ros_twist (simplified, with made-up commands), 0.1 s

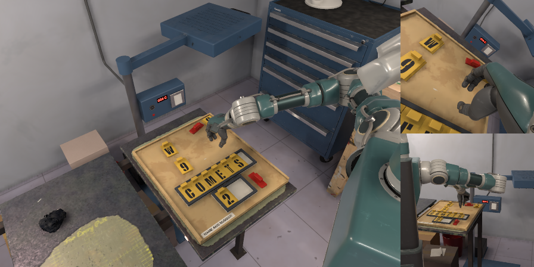R 506 -323 76, 3 3 -100, 92 -40 2, 29, tips 15 25 124, 24 69 125, 6 69 125, -10 40 66, -21 39 59. Camera 172 328 808, 38 -62 -69, -87 -50 -4

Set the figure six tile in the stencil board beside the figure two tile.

twist: {linear: {x: 0.122, y: -0.199, z: 0.000}, angular: {x: -0.04, y: 0.04, z: 0.08}}
gripper: {position: 0.029}
thumb: {thumb_x: 0.000, thumb_y: 0.000, thumb_z: 0.000}
index: {index_x: 0.000, index_y: 0.000, index_z: 0.000}
middle: {middle_x: 0.000, middle_y: 0.000, middle_z: 0.000}
ring: {ring_x: 0.000, ring_y: 0.000, ring_z: 0.000}
little: {little_x: 0.000, little_y: 0.000, little_z: 0.000}
